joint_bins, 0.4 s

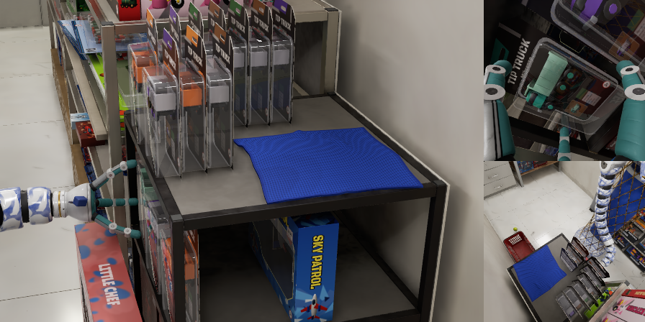R joints -80 7 0 14 -90 -29 -76, 559 293 676, 99 -14 0, 0 0 -100, 142, tips 0 -89 143, 77 44 143, -77 45 142. Torso joints 476. Camera 344 -1243 1472, 26 87 -41, 96 -29 1

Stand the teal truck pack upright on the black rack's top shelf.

130 128 129 128 129 130 128 255 128 128 128 128 128 128 128 128 128 128
